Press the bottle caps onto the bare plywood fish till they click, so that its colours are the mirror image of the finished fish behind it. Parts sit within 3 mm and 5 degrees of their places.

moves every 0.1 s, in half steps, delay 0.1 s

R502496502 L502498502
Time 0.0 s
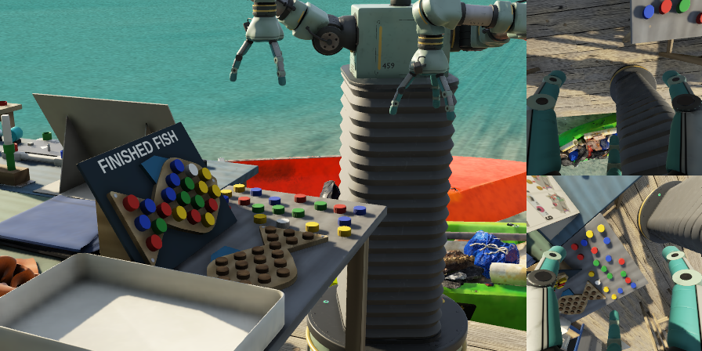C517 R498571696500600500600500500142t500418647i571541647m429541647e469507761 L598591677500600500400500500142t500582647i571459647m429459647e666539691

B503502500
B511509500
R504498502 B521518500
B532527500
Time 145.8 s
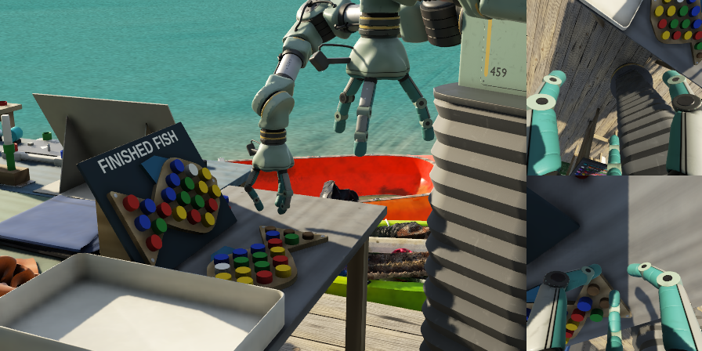C517 R498637640499600497600501508045t500470646i526515647m474516646e534534685 L539565512500600500442500581142t500582647i571459647m429459647e590513464

R424506611
R403506589498498502500
R393508565
R395510532498498502500
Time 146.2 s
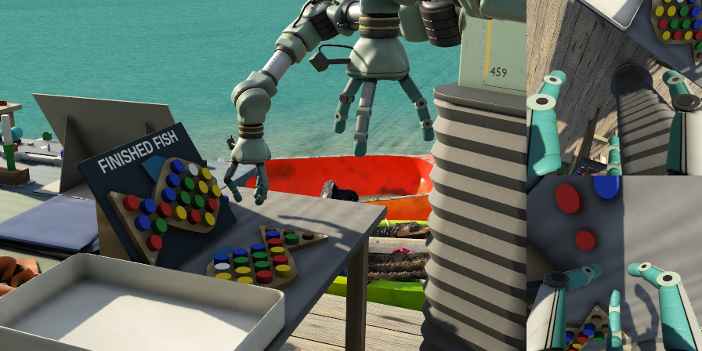C517 R480639657498600496600502509045t500470646i526515647m474516646e533535684 L539565512500600500442500581142t500582647i571459647m429459647e590513464

R415510510498500502500e448528450
R447506498e461516460
Re479508478
hold
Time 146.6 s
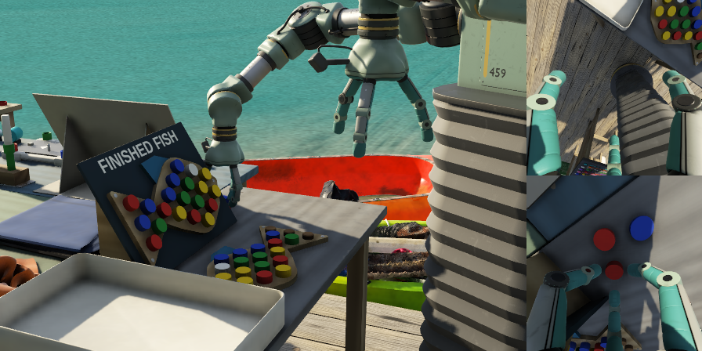C517 R471641658498600495600503509045t500470646i526515647m474516646e526538677 L538565511500600500442500581142t500582647i571459647m429459647e590513464

hold
hold
hold
hold
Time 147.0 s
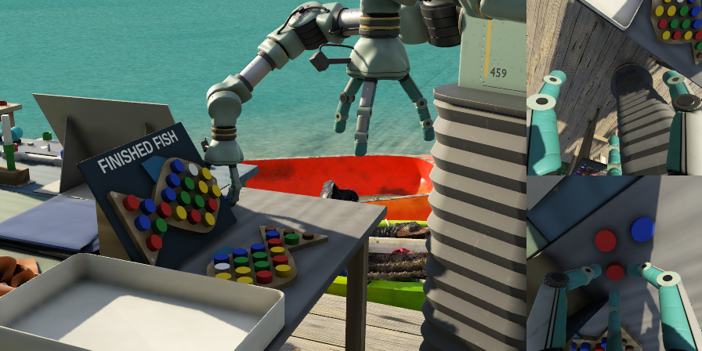C517 R471641658497600495600503509045t500470646i526515647m474516646e527538678 L539565512500600500442500581142t500582647i571459647m429459647e590513464

R502516498t500504500i495497500m504497500
R504530500
R504532500t500504500i495497500
R504518500t500504500i495497499m504498500
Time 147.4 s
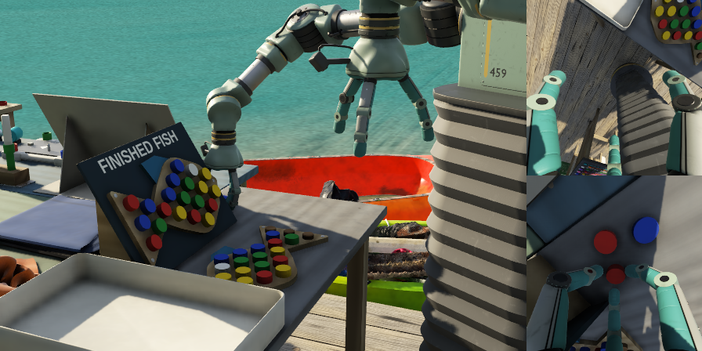C517 R471645658498600495600503509036t500474646i522513647m477513646e525540676 L539565511500600500442500581142t500582647i571459647m429459647e590513464

Rt500504500i495497499m504498500
Rt500504500i495497500m504498500
Rt500504500m504498500
R504492500t500499500i499500500m501500500
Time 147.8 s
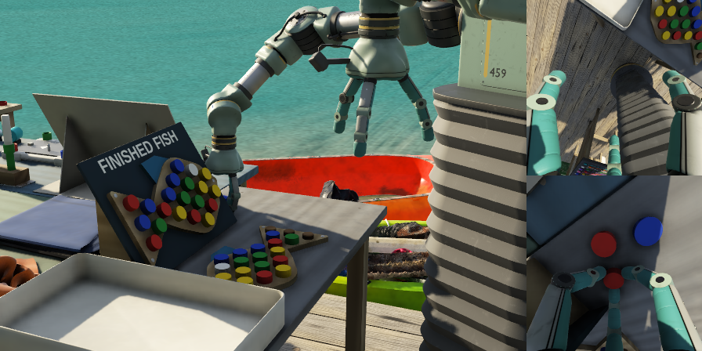C517 R471646658497600495600503509027t500478647i518510647m480511647e525541675 L539565511500600500442500581142t500582647i571459647m429459647e590513464

R504472500t500508496i489494494m512493494
R510450499t500518492i478487486m522487487
R542446497502498500500t500524487i472484479m529483480
R583458491t500522488i473484481m528484481
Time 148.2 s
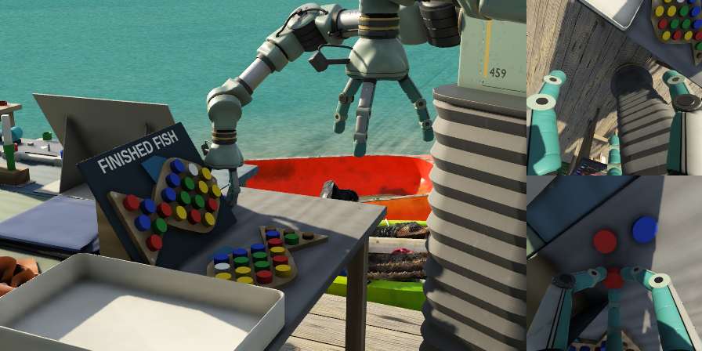C517 R472640658497600495600503509023t500480646i516509645m482510646e528538679 L538565511500600500442500581142t500582647i571459647m429459647e590513464

R611474467502496498500
R616480439502496498500
R596488405502494498500t500519490i477485484m525486484
R571492383502494500500t500514493i482488489m520489488
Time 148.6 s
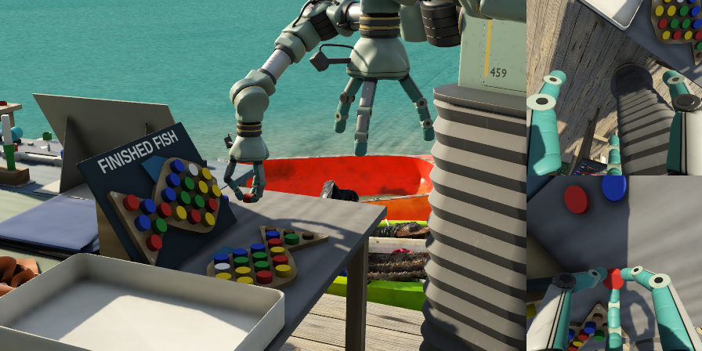C517 R491637649498600497599502512023t500480645i515509645m482510646e535534686 L539565512500600500442500581142t500582647i571459647m429459647e590513464

R547498366500494500500
R533500363
R526504372500496498500t500515493m520490489e436526437
R520506393
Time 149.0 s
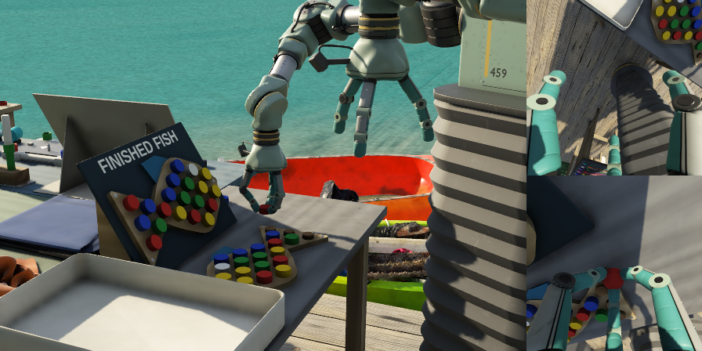C517 R498637626498600497599502514023t500479645i516509645m482510645e527538679 L538565511500600500442500581142t500582647i571459647m429459647e590513464

R514504432
R508502467500498500500
hold
R504498500
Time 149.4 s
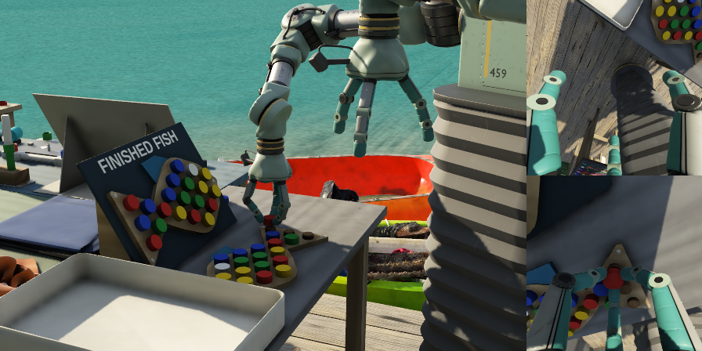C517 R499638618499600497599502516023t500479645i516509645m482510645e523539673 L539565511500600500442500581142t500582647i571459647m429459647e590513464

hold
hold
R502506500
R502516502
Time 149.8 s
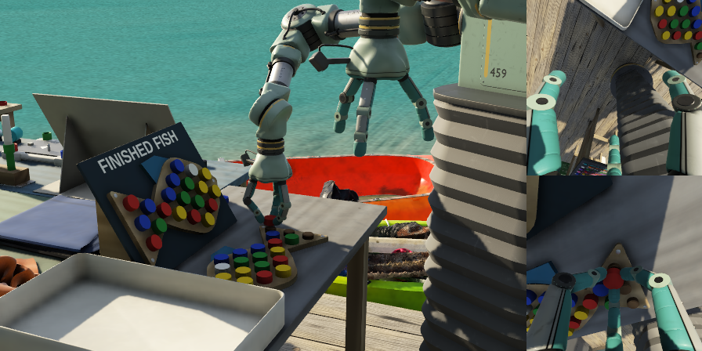C517 R499638618499600497599502516023t500479645i516509645m482510645e523539673 L539565512500600500442500581142t500582647i571459647m429459647e590513464

R502528502
R502534502
R502538502
R504536500
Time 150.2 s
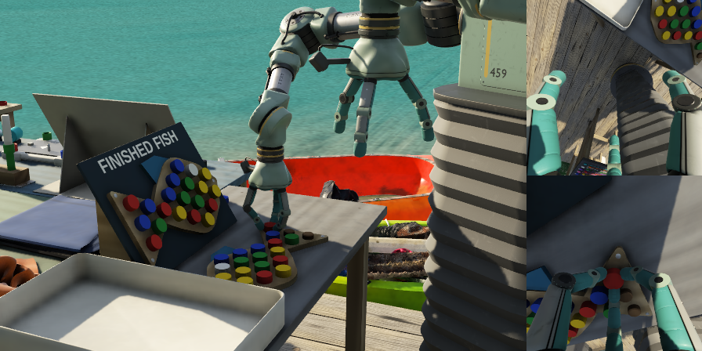C517 R499644618499600497599501516023t500480645i516509645m483511645e521542671 L539565511500600500442500581142t500582647i571459647m429459647e590513464

R502530502t500516493i480488488m520488488
R502528502t500518491i477487486m523486486
R502528502t500520490i474485484m525485484
R502528502502500498500t500521489i473485483m526484483
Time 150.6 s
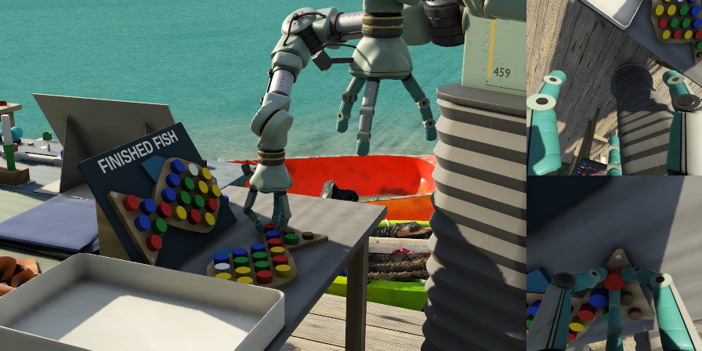C517 R499644618498600497599503516023t500480645i516509644m483511644e521542671 L540565511500600500442500581142t500582647i571459647m429459647e590513464

hold
hold
R504510502t500516493i479488489m520487489
R504494502t500505498i492495497m507495497
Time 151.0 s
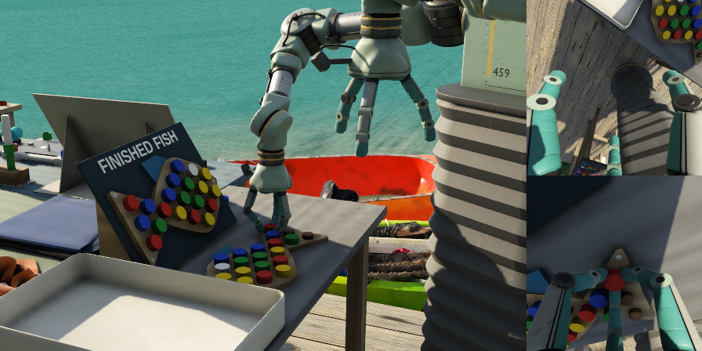C517 R499644618498600498599502516023t500481644i516509644m483511644e521542671 L539565511500600500442500581142t500582647i571459647m429459647e590513464

R502490502t500499500i500500501m500501500
R502490502t500498500i501501500m499501500
R504488502t500497500i502501500m498501500
R506484499t500496500i503501499m498501500
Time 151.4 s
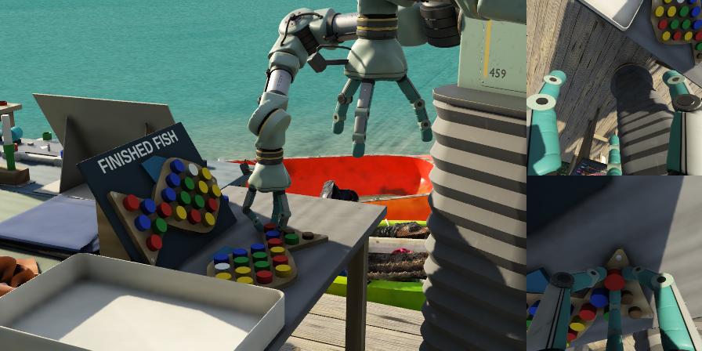C517 R499643618499600498599501516029t500478645i518511645m480513645e522541671 L538565511500600500442500581142t500582647i571459647m429459647e590513464

R506468499t500495500i506503500m495502500
R503454506500502500500t500495501i506503501m495502501
R501456540500508500500t500495501i505503501
R501470580500516500500t500497501i503502501m497501501
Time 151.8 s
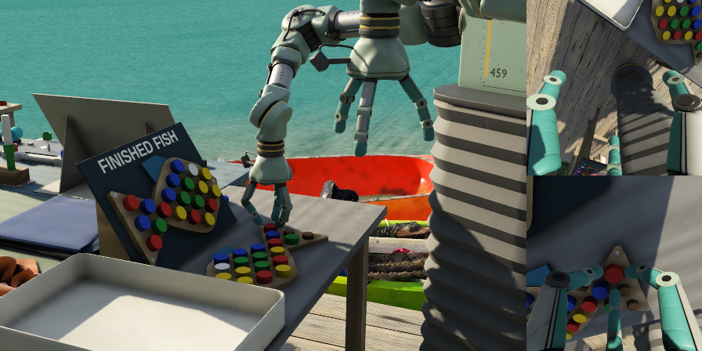C517 R499637620499600498599502515040t500472646i524514645m475515646e524539675 L539565511500600500442500581142t500582647i571459647m429459647e590513464

R493488618502524500500t500498501i502501501
R481496631502528500500
R465500633502530500500
R448502629502530500500
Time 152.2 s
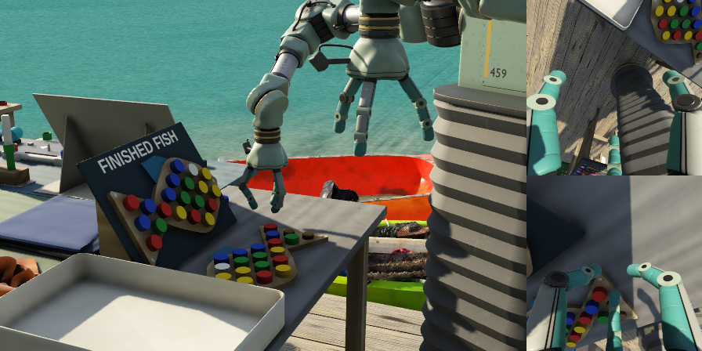C517 R496636641499600499600501499044t500470646i526515646m474515646e533535684 L539565512500600500442500581142t500582647i571459647m429459647e590513464

R433504622502530500500
R423506615502528500500
R416508610502528500500
R413510604502528500500
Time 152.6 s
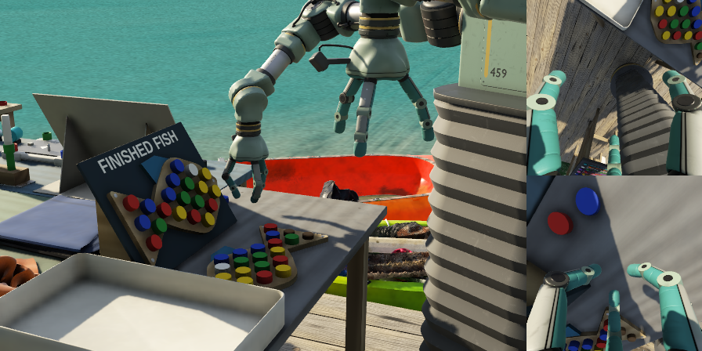C517 R483638662500600500598500482044t500470646i526515646m474515646e534534685 L539565511500600500442500581142t500582647i571459647m429459647e590513464

R418510594502526500500
R431510580502522500500e454530453
R458506553502514502500e464522464
R479500525
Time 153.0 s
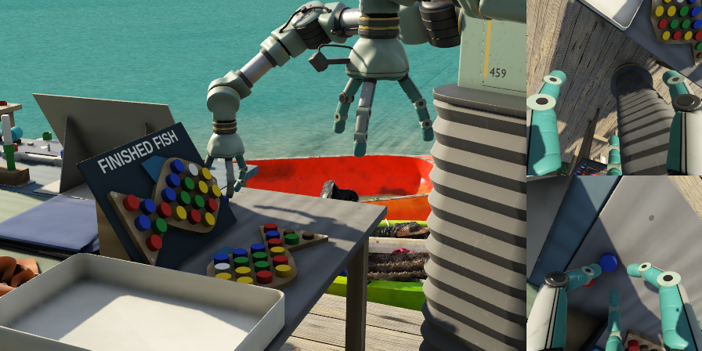C517 R470640676501600500595499469044t500470646i526515646m474515646e527539678 L538565512500600500442500581142t500582647i571459647m429459647e590513464

R497496506
hold
hold
R504496500500502500500
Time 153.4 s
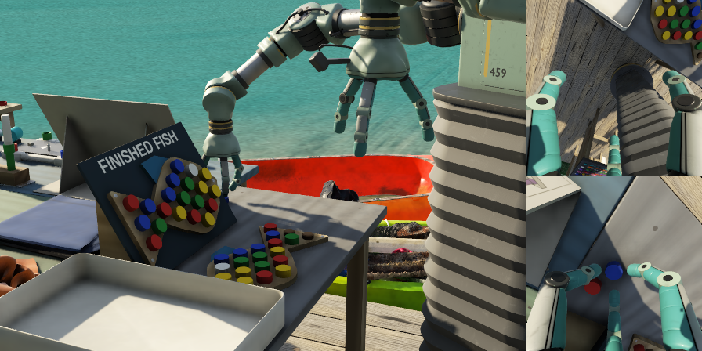C517 R469640677500600501595501468044t500470646i526515646m474515646e527539678 L539565511500600500442500581142t500582647i571459647m429459647e590513463

hold
R502508500t500505500i496498500m504498500
R502526500
R502534500t500505500i496498500m504498500
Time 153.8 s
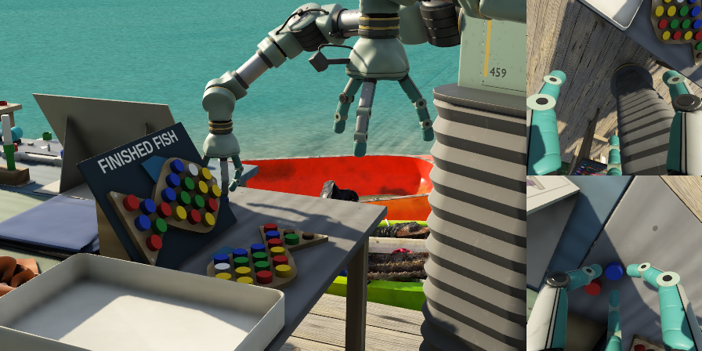C517 R469642677500600500594500467038t500474647i523514646m476514646e526540677 L539565511500600500442500581142t500582647i571459647m429459647e590513464

R502526498t500505500i496498500m504498500
Rt500505500i496498500m504498500
Rt500505500i496498500m504498500
R504496500500500500500t500505500i496497500m504497500
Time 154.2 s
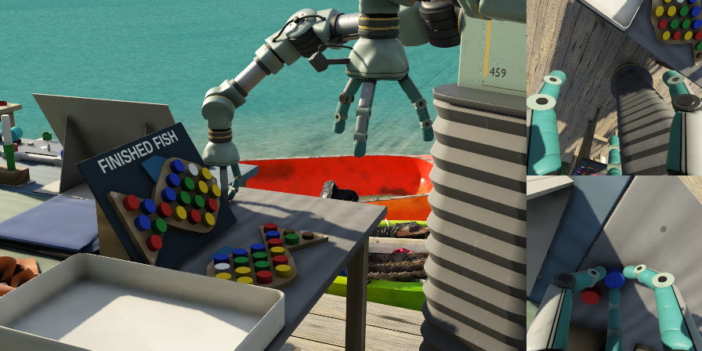C517 R469646677500600500594500467028t500479647i519512646m480512646e525542675 L539565511500600500442500581142t500582647i571459647m429459647e590513464

Rt500501500i501500500m501499500
R504482500t500508496i489493495m511493495
R504460500t500517491i478487487m522487487
R516448484500496500500t500524487i471483480m529483480
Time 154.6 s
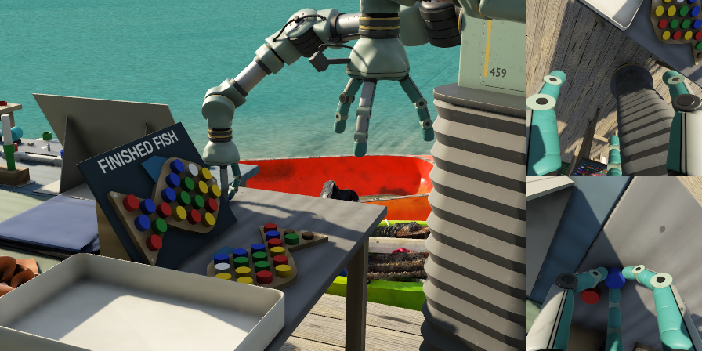C517 R469644677500600500594500467024t500481646i518511646m482510646e525541676 L539565511500600500442500581142t500582647i571459647m429459647e590513464

R538452460500492500500
R564468428498484500500t500522487
R580478406498480500500
R585486394500478500500
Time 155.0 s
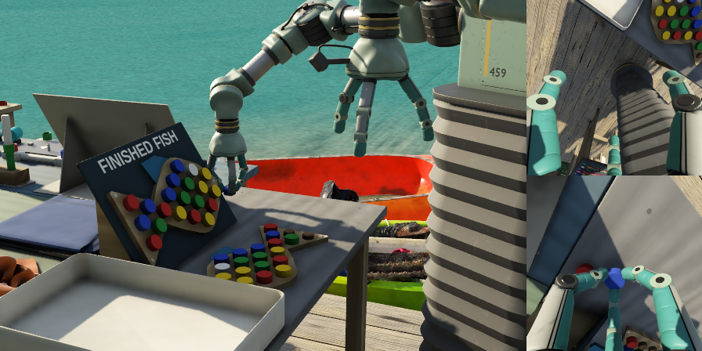C517 R477638667500600500597500474023t500482645i517511646m482510646e532535683 L539565512500600500442500581142t500582647i571459647m429459647e590513464

R584488386500476500500
R581492384500476500500
R579492382500476498500
R575494381500476498500
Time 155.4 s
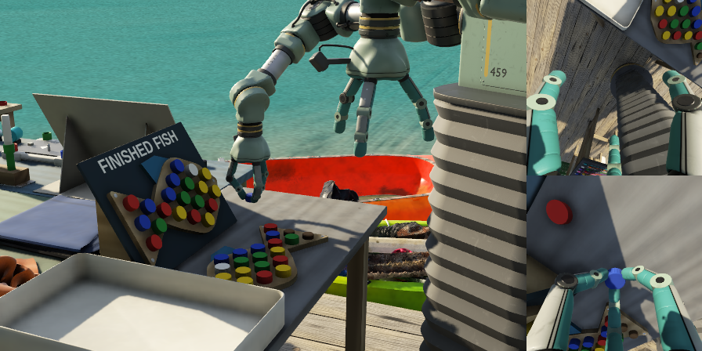C517 R491636648500600500599500488023t500482645i517511646m482510646e534534685 L539565511500600500442500581142t500582647i571459647m429459647e590513464

R571496377498476498500
R569498377498476500500
R564500376498476500500e448522448
R557502385500478500500
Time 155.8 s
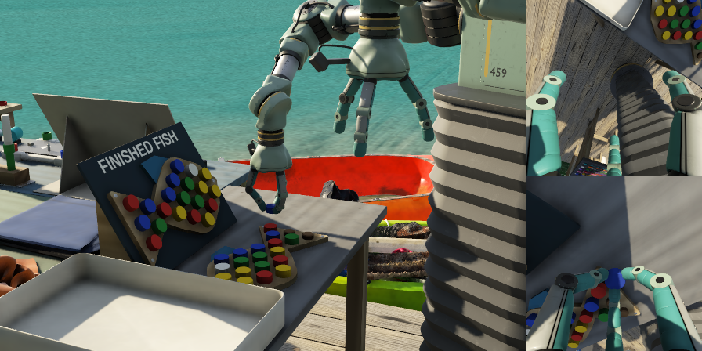C517 R503637627500600500600500503023t500482645i517511646m482510646e528537679 L539565511500600500442500581142t500582647i571459647m429459647e590513464

R545504402500482500500
R533506432500488500500
R520504464
hold
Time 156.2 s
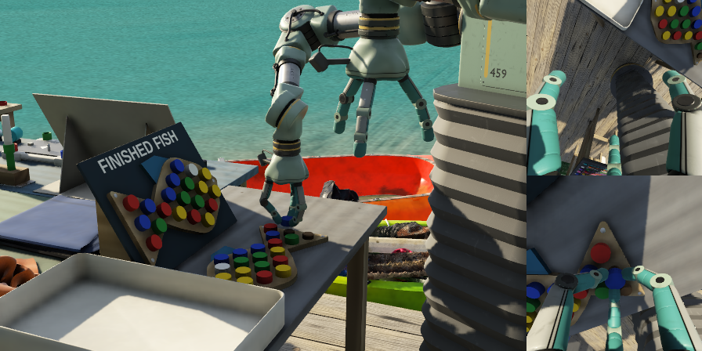C517 R509638613500600500599500511023t500482645i517511646m482510646e521540671 L539565511500600500442500581142t500582647i571459647m429459647e590513464

hold
hold
R502496500
R500502500
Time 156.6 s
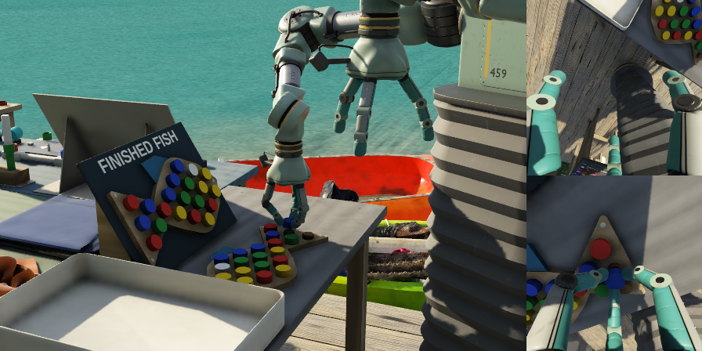C517 R509638613500600500599500511023t500482645i517511646m482510646e521540671 L539565512500600500442500581142t500582647i571459647m429459647e590513464

R500512500
R500524502t500521488i473483481m529485480
R502532502
R502536502
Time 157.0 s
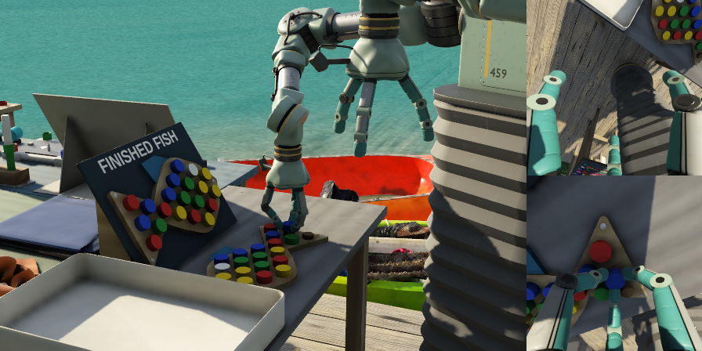C517 R509642613500600500599500511023t500482645i517510646m483511646e520542670 L539565511500600500442500581142t500582647i571459647m429459647e590513464

R502538500
R502532500
R502530502m526483482
hold
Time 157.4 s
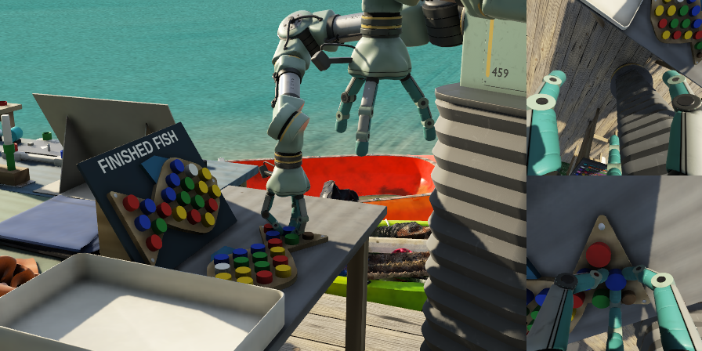C517 R509644613499600500599501511022t500483644i518510644m484511644e520543669 L540565511500600500442500581142t500582647i571459647m429459647e590513464

hold
R502510502t500516492i478487488m520487488
R502494502t500505498i492495497m507495497
R502490502t500499500i500500501m500500501
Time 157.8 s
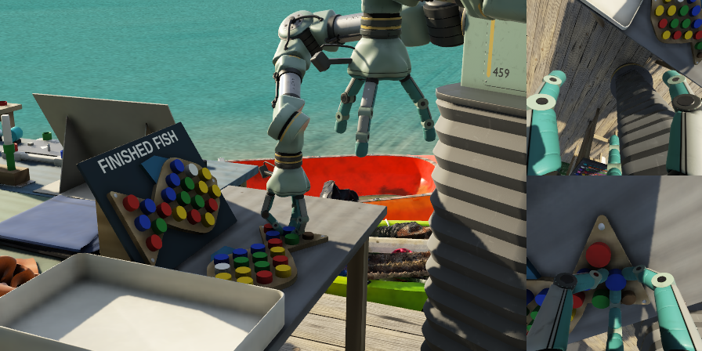C517 R509644613500600500599500511024t500482644i518511645m483511645e520543669 L539565511500600500442500581142t500582647i571459647m429459647e590513464

R502490502t500498500i501501500m499501500
R502490500t500497500i502501500m499501500
R504486500t500496500i503501499m498501499
R504468500t500492501i506503500m495502500
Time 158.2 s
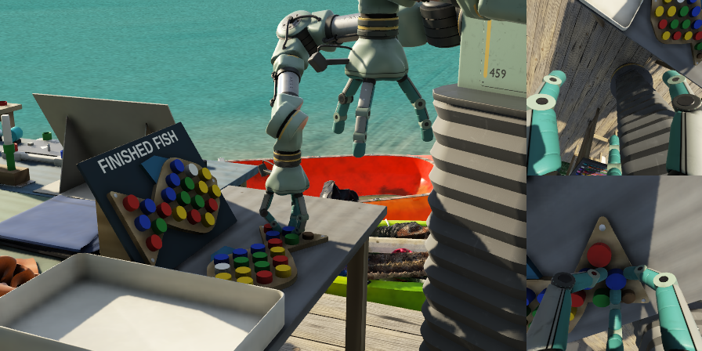C517 R509643613500600500599500511030t500479645i521513645m480514645e520543669 L539565511500600500442500581142t500582647i571459647m429459647e590513464

R502452504t500492501i506503501m493502501
R489454523500508500500t500494501i504502501m495501501
R475472547500516500500t500497501i502500501
R465488566500524500500t500498501i501500501
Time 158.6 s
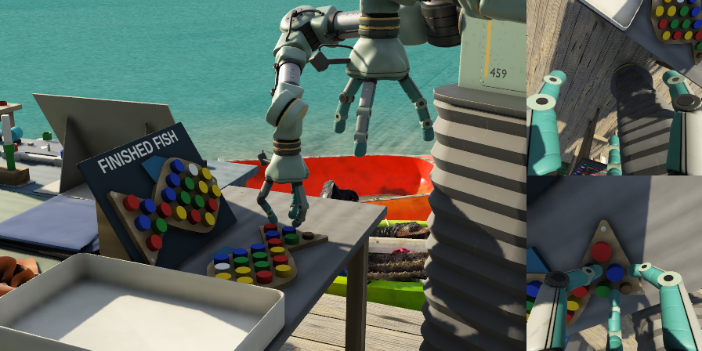C517 R507636616500600500600500508043t500471646i526515646m475515646e523539674 L539565511500600500442500581142t500582647i571459647m429459647e590513464

R462494575500528500500m499500501
R465496578500530500500
R465498580500532500500
R467500578500534500500
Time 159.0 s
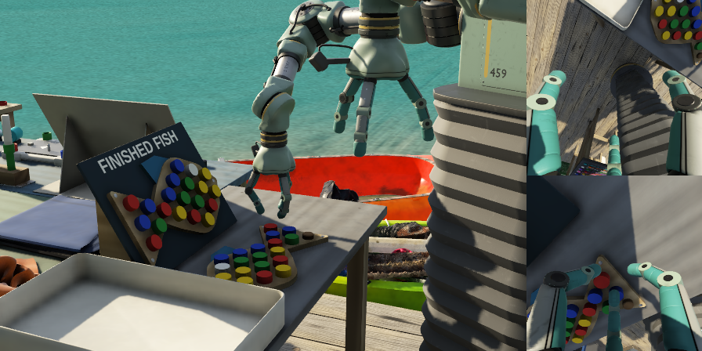C517 R500636630500600499600500490045t500470647i527515647m474515647e529537680 L539565512500600500442500581142t500582647i571459647m429459647e590513464

R465500578502534500500
R465500578502536500500
R465500580502536502500
R467500578500538502500
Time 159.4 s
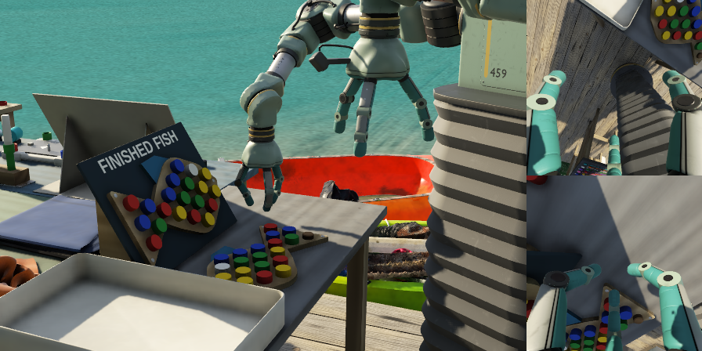C517 R493637643501600500595499469045t500470647i527515647m474515647e533535684 L539565511500600500442500581142t500582647i571459647m429459647e590513464

R465500578500538502500
R462500577500540500500
R458502575500542500500
R456502571500542500500
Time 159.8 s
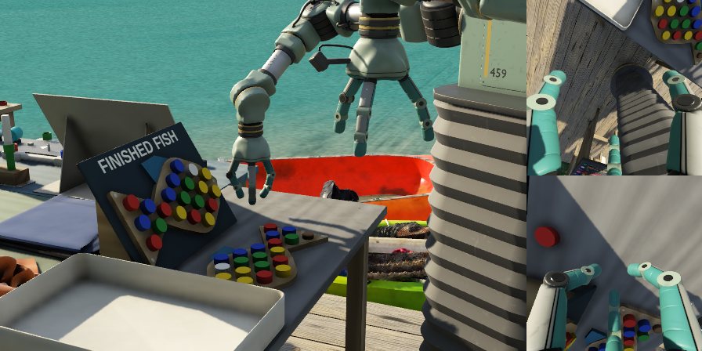C517 R486637657500600500585500448045t500470647i527515647m474515647e534534685 L539565512500600500442500581142t500582647i571459647m429459647e590513464

R451504568500544502500
R442502561500544502500
R435504552502546502500
R427504532502548500500e446524448
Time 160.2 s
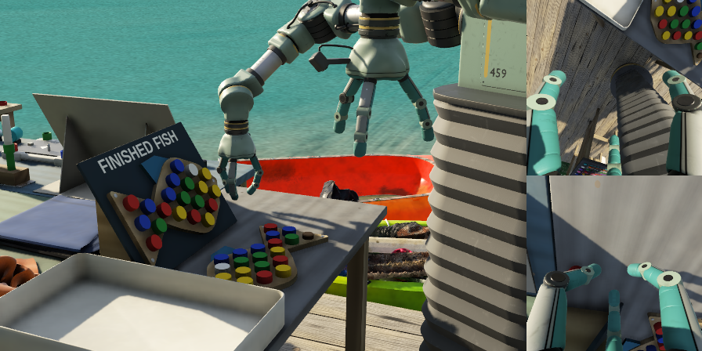C517 R476638668500600500568500427045t500470647i527515647m474515647e531536682 L539565511500600500442500581142t500582647i571459647m429459647e590513464

R423506511502548500500e442530436
R424504488500548500500e438534429
R435506475500542502500e448534433
R459504476500530502500
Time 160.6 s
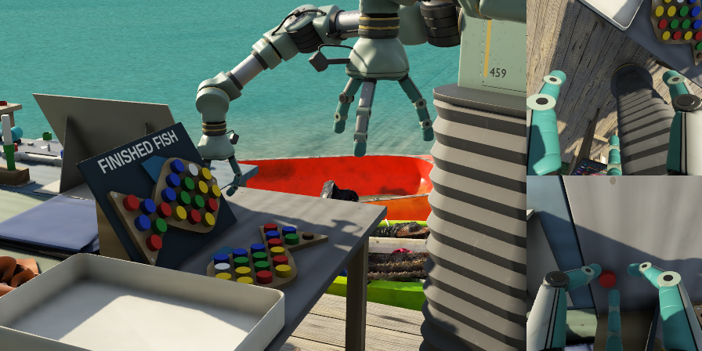C517 R463640668501600500545499411045t500470647i527515647m474515647e522541672 L538565511500600500442500581142t500582647i571459647m429459647e590513464

R482500486
hold
hold
hold
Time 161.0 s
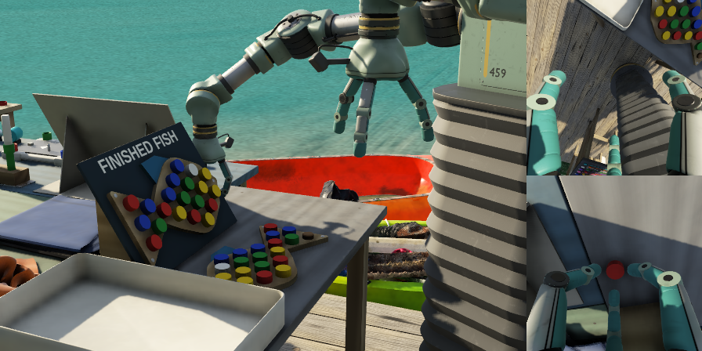C517 R460641666500600500539500408045t500470647i527515647m474515647e520542669 L539565512500600500442500581142t500582647i571459647m429459647e590513464

hold
hold
hold
hold
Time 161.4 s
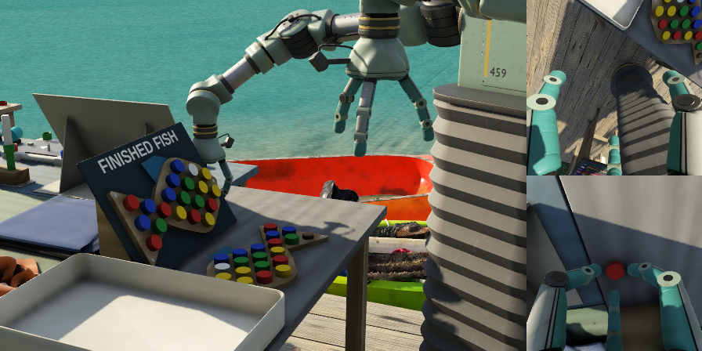C517 R460641666500600500539500408045t500470647i527515647m474515647e520542669 L539565511500600500442500581142t500582647i571459647m429459647e590513464

hold
R508512501t500504500i496498500m504498500
R510528501t500505500m505497500
R510530501t500505500i496498500m505497500
R506516499t500505500i496498500m505497500
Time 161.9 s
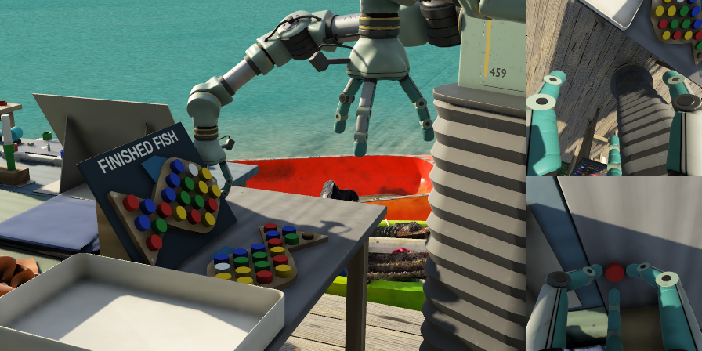C517 R461644667500600500539500408037t500474647i524514647m477513647e520545668 L539565511500600500442500581142t500582647i571459647m429459647e590513464

R504502500t500505500i496498500m505497500
Rt500505500i496497500m505497500
Rt500505500i496497500m505497500
R504492500t500500499i498499500m501499499
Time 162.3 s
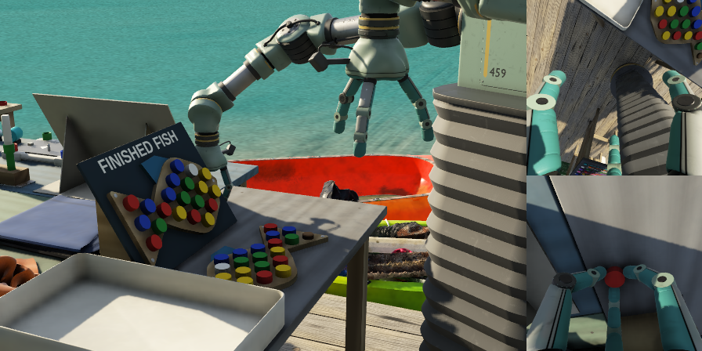C517 R461646667500600500539500408027t500479647i520511647m482510647e520545668 L539565511500600500442500581142t500582647i571459647m429459647e590513464

R504472500t500509496i488494494m512493493
R508452499t500518491i478487486m523487485
R539448506500498500500t500525487i470483480m530483479
R575460508502494500500t500524487i472484481
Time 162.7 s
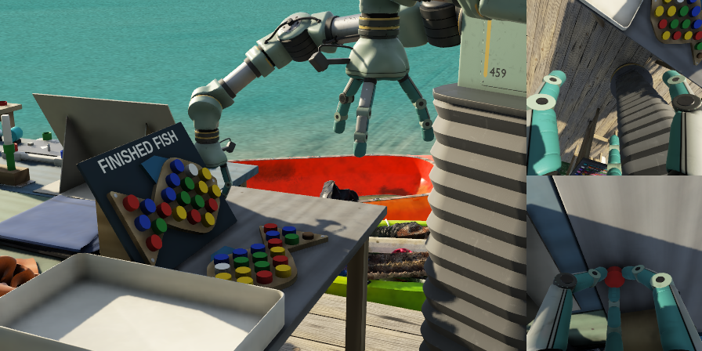C517 R461641667500600500539500408023t500480646i518510646m484509646e522541672 L538565511500600500442500581142t500582647i571459647m429459647e590513464

R612476497502492500500
R628484473500490500500m528483480
R626488443498490500500
R618490418498490498500
